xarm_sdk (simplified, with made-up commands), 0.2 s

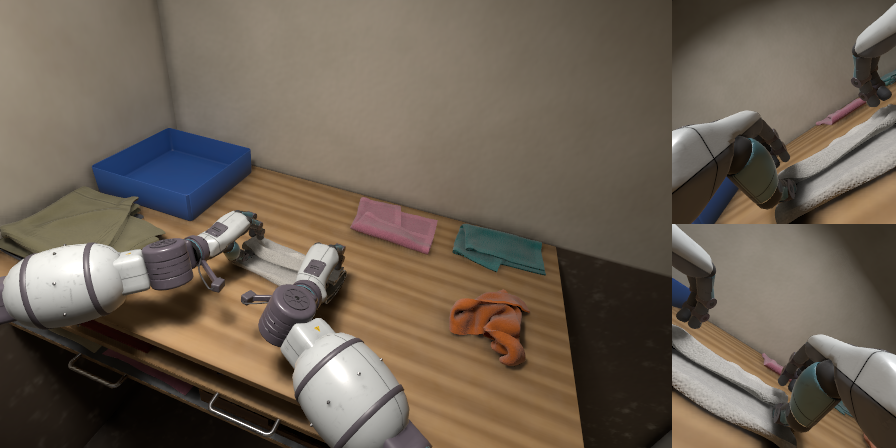R 768 -29 45, 63 -3 -78, 77 -3 63, 30, tips 21 33 153, 30 83 154, 6 84 154. L 782 181 47, 64 -6 -77, -77 8 -64, 30, tips 22 -33 153, 30 -84 155, 6 -83 154. Base. Camera 118 -246 683, 77 25 -58, 36 -93 9
right.set_servo_cartesian([768.4, -29.2, 44.8, 140.8, 0.0, 87.4])
right.set_gripper_position(218)
right.move_thumb(21.1, 32.6, 153.1)
right.move_index(30.0, 83.5, 154.4)
right.move_middle(6.2, 83.5, 154.1)
left.set_servo_cartesian([782.0, 181.3, 47.3, -140.3, 0.1, -95.7])
left.set_gripper_position(218)
left.move_thumb(21.6, -32.6, 152.9)
left.move_index(29.6, -83.6, 155.0)
left.move_middle(6.0, -83.3, 154.5)
base.move(0.0, 0.0, 0.0)

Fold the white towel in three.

right.set_servo_cartesian([765.3, -29.5, 45.8, 140.9, 0.1, 87.4])
right.set_gripper_position(216)
right.move_thumb(21.4, 32.0, 153.3)
right.move_index(30.1, 83.4, 154.4)
right.move_middle(6.4, 84.3, 154.2)
left.set_servo_cartesian([776.0, 181.8, 48.3, -140.4, 0.1, -95.7])
left.move_thumb(21.6, -32.7, 152.9)
left.move_index(29.6, -83.8, 154.5)
left.move_middle(6.2, -83.4, 155.0)
base.move(0.0, -0.1, 0.0)
